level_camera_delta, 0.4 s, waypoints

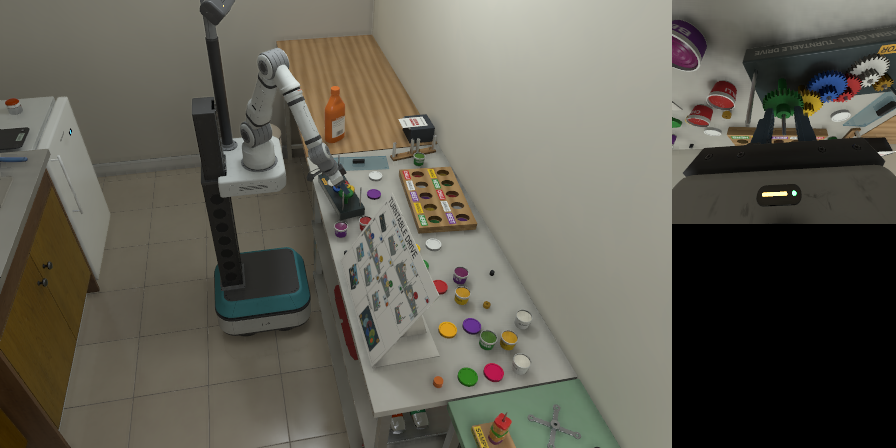R 54 1342 1693, 47 87 14, -31 1 95, 29. Base. Camera 1462, 1 67 74, 100 -1 0

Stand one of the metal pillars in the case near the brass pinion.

R503447507500500501500 B500500500
